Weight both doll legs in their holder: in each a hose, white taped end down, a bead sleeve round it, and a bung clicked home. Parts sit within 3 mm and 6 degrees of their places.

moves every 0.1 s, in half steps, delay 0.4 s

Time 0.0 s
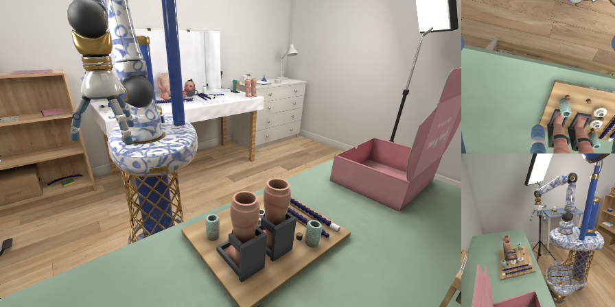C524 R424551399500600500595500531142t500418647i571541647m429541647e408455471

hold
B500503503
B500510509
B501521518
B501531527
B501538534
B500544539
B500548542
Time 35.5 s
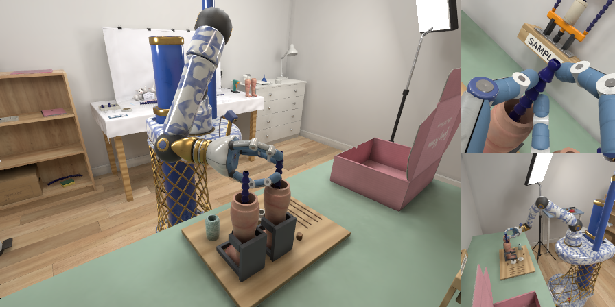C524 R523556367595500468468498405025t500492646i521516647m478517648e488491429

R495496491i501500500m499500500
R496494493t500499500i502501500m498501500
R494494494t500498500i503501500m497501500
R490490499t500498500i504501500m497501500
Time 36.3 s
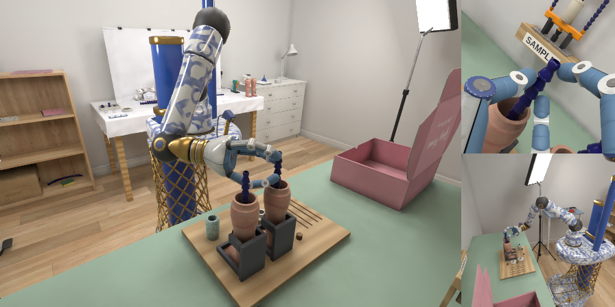C524 R521555365595500468468498405031t500489646i523517647m476519648e487491429

R453498500511498533500i498497500m502497500
R455502499512498535500i497497500m503497500
R458504500510498536500i496497500m504497500
R458504500510500536500
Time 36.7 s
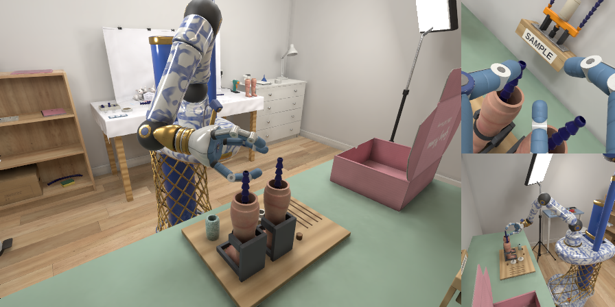C524 R510551367594511468468497405052t500470646i531519647m469519647e481484432

R460506499510500536500
R462508499510498536500
R465512500512496535500
R468512501511496533500
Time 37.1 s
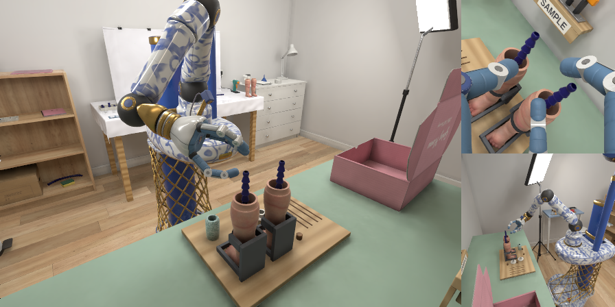C524 R500553367587540471469497405046t500470646i527516647m473515647e481479438

R469514500509498534500
R472518500510498536500
R475522501510496536500e531508505
R479526503510496536500
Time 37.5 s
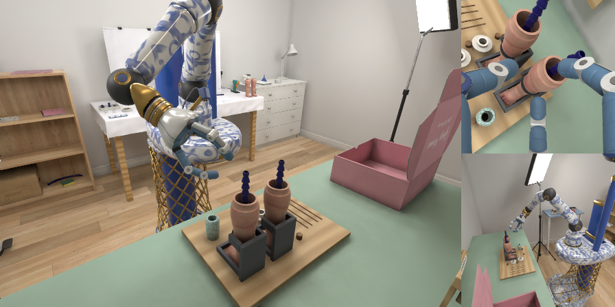C524 R492556367576561476472497404045t500470646i526515647m474515647e483477441

R486532504510496536500
R491538505510496536500
R500542507510496536500
R506546510510496536500
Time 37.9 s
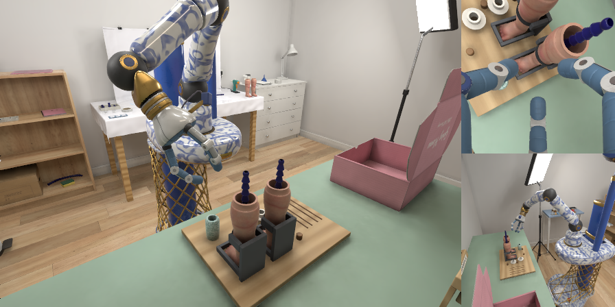C524 R485562368555582483475497403045t500470646i526515647m474515647e488478442

R510546513509498534500
R509548511509498534500e560534506
R510552513510498536500e564544506
R514554512509498534500e562546507
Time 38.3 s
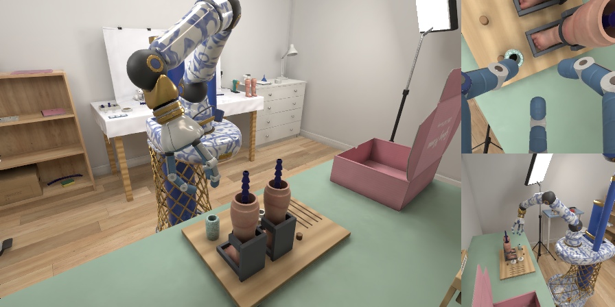C524 R485570369534593491479498402045t500470646i526515647m474515647e497482442

R514546512508500528500
R512536509505500520500
R508520505
hold
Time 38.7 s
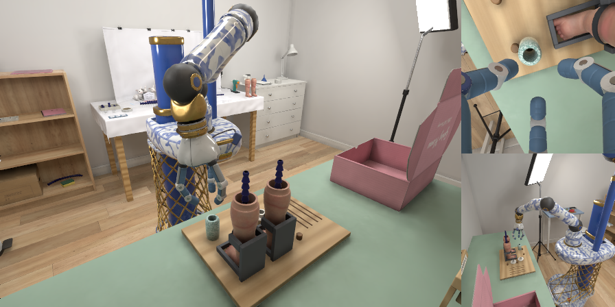C524 R487583372507600498480500402045t500470646i526515647m474515647e510490443

R498500501500500500500
hold
hold
R499514498
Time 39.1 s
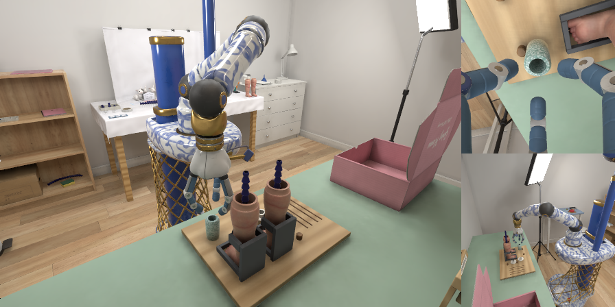C524 R488586373500600500480500402045t500470646i526515647m474515647e515494444

R497530499
R497536499
R498536501
R500534500
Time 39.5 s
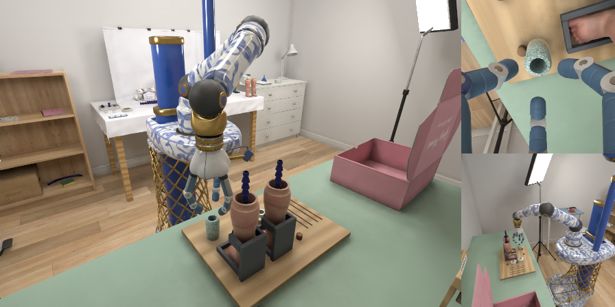C524 R488588373500600500480500402045t500470646i526515647m474515647e515495443

R500528500
R500514500
hold
hold
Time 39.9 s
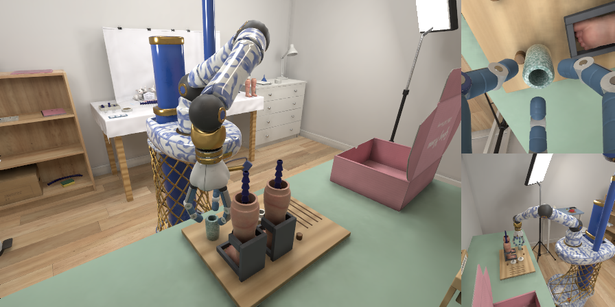C524 R487596373500600500480500402045t500470646i526515647m474515647e515498441

R500500500t500502500i497498500m503499500
Rt500504500i495497500m505497500
Rt500504500
Rt500504500i495497500m505497500
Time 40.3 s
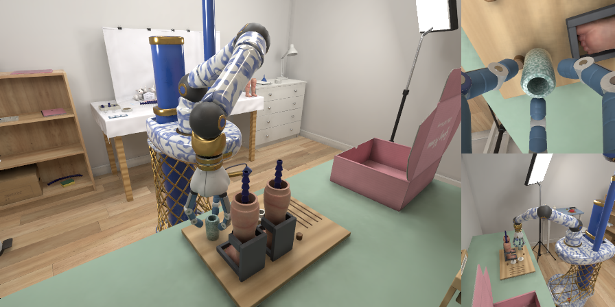C524 R487598373500600500481500402045t500470646i526515647m474515647e515499440

Rt500504500i495497500m505497500
Rt500504500i495497500m505497500
Rt500504500i499500499m500500499
Rt500503499i494496497m506497497
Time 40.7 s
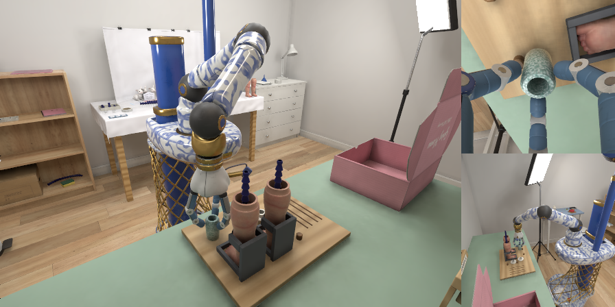C524 R488598373500600500481500402035t500474646i521513647m478512647e515499440

Rt500509496i486492493m514492493
Rt500514493i479487489m521488489
R500494500t500516493i478488488m521488489
R501474495t500515493e503498505
R505448490
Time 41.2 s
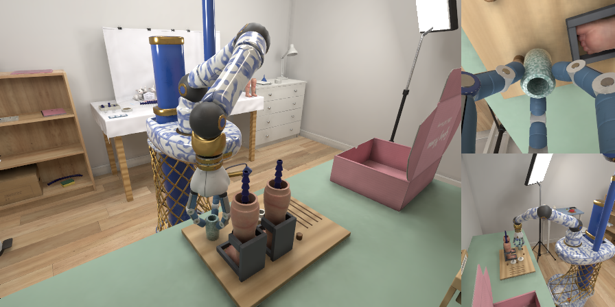C524 R488598373500600500481500402030t500476647i520512647m480512647e515499440

R510420494502498499500
R514400501502496499500
R523394500502496499500
R533398497501498497500e494470525
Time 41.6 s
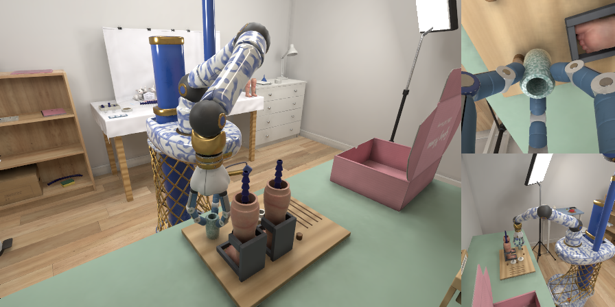C524 R488592372500600500480500402028t500477646i519511646m481511646e515498442

R544402488e499482517
R552406482
R562412479501500502500
R566416481
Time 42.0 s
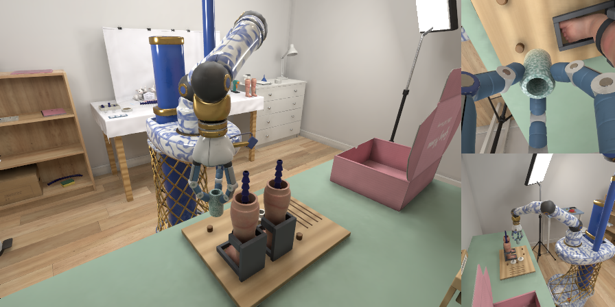C524 R492573372501600500483500402028t500477646i519511646m481511646e513489448

R571420483500502500500
R571426483500502500500
R559442486
R545460489
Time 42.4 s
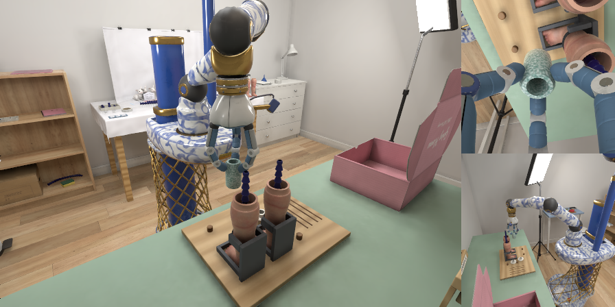C524 R504553368501600500482500402028t500477646i519511646m481511646e512487448

R525478494
hold
hold
hold
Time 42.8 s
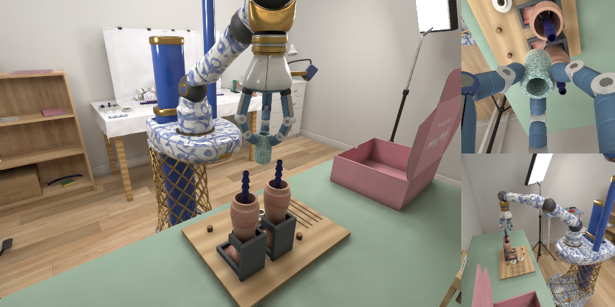C524 R518537365499600500481500402028t500477646i519511646m481511646e511490444

R509502499501502497500
R518504499
R518506499501500497500
R515508498
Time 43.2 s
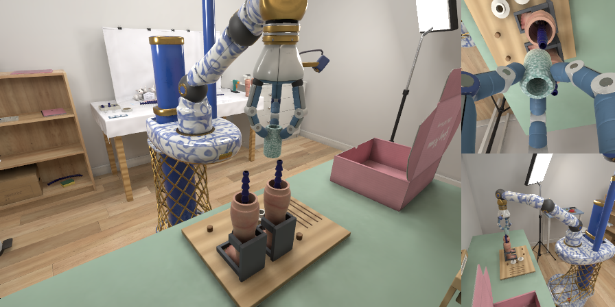C524 R519536365500600500481500402028t500477646i519511646m481511646e510490444

R509514499e511512498
R503522501e514510503
R501530502
R499536503
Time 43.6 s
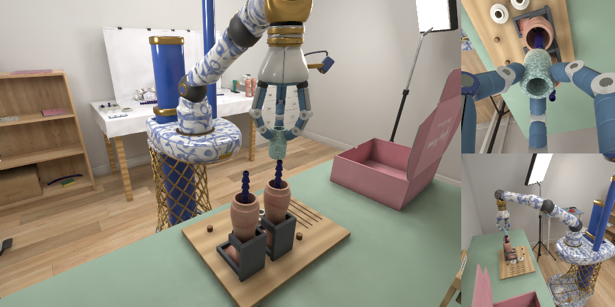C524 R522537364502600500480501402028t500477646i519511646m481511646e510491443

R500542504
R502546503
R499548503
R498550501
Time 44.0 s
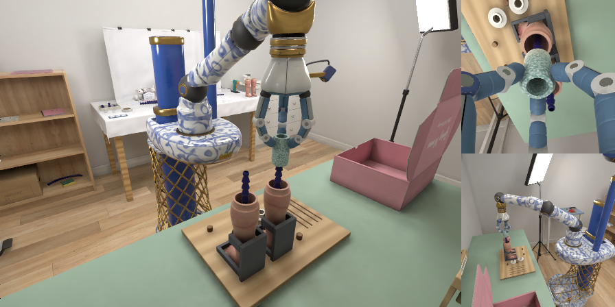C524 R523543364502600501480501402028t500477646i519511646m481511646e513493444

R498550501
R500548500
R501538502
R500524500
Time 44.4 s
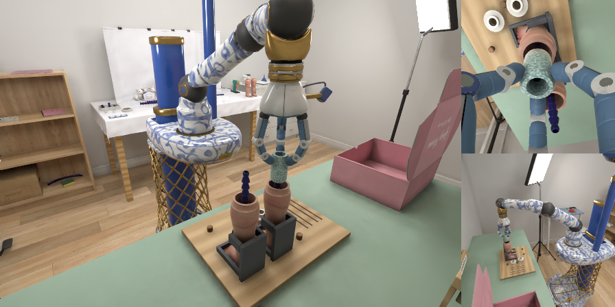C524 R523553365502600501481501402028t500477646i519511646m481511646e516495445

R500510500
R500502500
hold
hold
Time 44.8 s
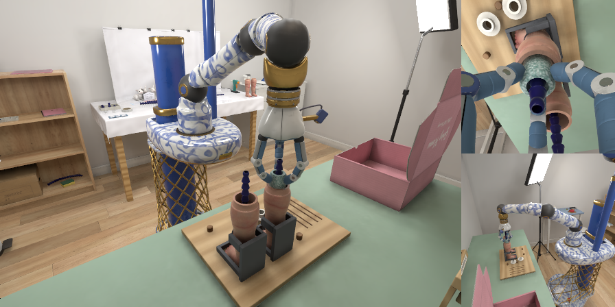C524 R523563365502600501481501402028t500477646i519511646m481511646e518497445

Rt500508497i489494495m511494496
R500496500t500501500i499500500m501500500
Rt500499500i501500500m499500500
R500492500t500498500i501501500m499501500e504504500
R500468500t500498499i501501499m499501499
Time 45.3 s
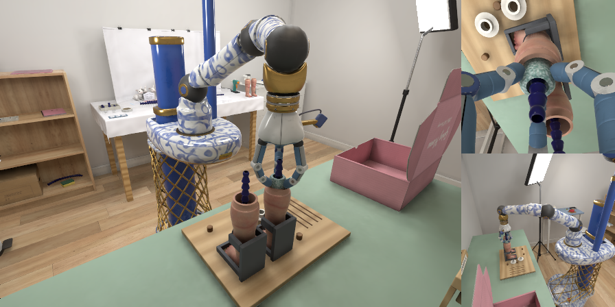C524 R523564365502600501481501402028t500477646i519511647m481511646e518497445

R500444504t500498499i502501499m498501499
R500432528501504502500t500497500i503502500m497502500
R504440554501508502500i504502500m497502500
R502486573501512502500
